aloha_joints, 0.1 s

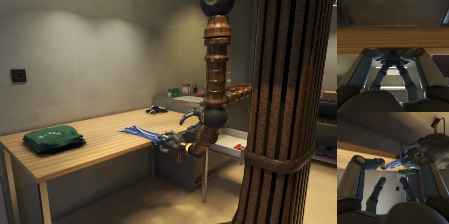R joints -92 -50 37 114 -13 -30 9, 533 -131 880, 67 42 -61, -1 83 56, 70, tips 0 -44 179, 45 0 179, 0 45 179, -45 0 179. L joints 14 -3 -51 55 50 53 -85, 610 14 802, 100 0 2, 1 71 -71, 33, tips 0 27 179, 26 0 178, 0 -26 178, -26 0 178. Torso joints 549. Base. Camera -447 1040 1319, 68 -70 -22, -72 -70 0
[0.237, -0.050, -0.895, 0.960, 0.876, 0.918, -1.478, 0.17, 0.000, 0.027, 0.179, 0.026, 0.000, 0.178, 0.000, -0.026, 0.178, -0.026, 0.000, 0.178, -1.611, -0.866, 0.643, 1.986, -0.235, -0.527, 0.153, 0.36, 0.000, -0.044, 0.179, 0.045, 0.000, 0.179, 0.000, 0.045, 0.179, -0.045, 0.000, 0.179, 0.549, 0.000, 0.000, 0.000]

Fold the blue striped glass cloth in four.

[0.242, -0.061, -0.878, 0.968, 0.847, 0.905, -1.468, 0.17, 0.000, 0.026, 0.178, 0.026, 0.000, 0.178, 0.000, -0.026, 0.178, -0.026, 0.000, 0.178, -1.611, -0.866, 0.643, 1.986, -0.236, -0.527, 0.153, 0.36, 0.000, -0.044, 0.179, 0.044, 0.000, 0.179, 0.000, 0.044, 0.179, -0.044, 0.000, 0.179, 0.549, 0.000, 0.000, 0.000]
